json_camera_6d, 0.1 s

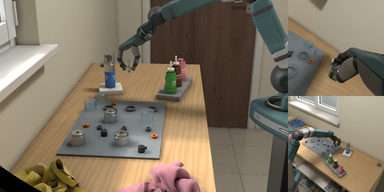R -61 -117 1622, 0 94 35, -94 -12 31, 21, tips 15 29 124, 24 64 125, 6 64 125. Base. Camera 1411, -1 -94 -35
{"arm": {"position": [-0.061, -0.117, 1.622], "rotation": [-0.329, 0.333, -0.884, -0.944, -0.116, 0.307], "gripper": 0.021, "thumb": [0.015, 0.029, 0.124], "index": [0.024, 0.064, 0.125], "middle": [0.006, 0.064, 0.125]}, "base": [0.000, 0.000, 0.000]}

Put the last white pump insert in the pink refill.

{"arm": {"position": [-0.026, -0.143, 1.666], "rotation": [-0.418, 0.321, -0.850, -0.908, -0.140, 0.394], "gripper": 0.006, "thumb": [0.016, 0.040, 0.121], "index": [0.023, 0.059, 0.124], "middle": [0.006, 0.058, 0.123]}, "base": [0.000, 0.000, 0.000]}
